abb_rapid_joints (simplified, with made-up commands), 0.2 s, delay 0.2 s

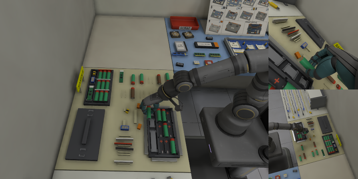R joints 24 -4 24 121 0 25 2, 476 18 863, 0 0 -100, 100 -2 0, 14, tips 13 26 104, 20 53 105, 6 52 106. Torso joints 382. Base. Camera 566 480 1558, -3 -64 -76, -100 0 4
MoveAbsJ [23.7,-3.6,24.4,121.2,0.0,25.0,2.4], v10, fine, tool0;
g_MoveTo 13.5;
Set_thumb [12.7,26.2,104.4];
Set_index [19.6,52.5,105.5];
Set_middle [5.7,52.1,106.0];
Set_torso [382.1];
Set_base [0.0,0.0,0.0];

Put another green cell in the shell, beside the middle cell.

MoveAbsJ [20.7,-13.3,32.1,131.4,-2.6,23.9,15.7], v300, fine, tool0;
g_MoveTo 0.3;
Set_thumb [13.4,38.3,100.9];
Set_index [19.2,47.9,103.7];
Set_middle [5.3,45.4,103.5];
Set_base [0.2,-0.1,0.0];
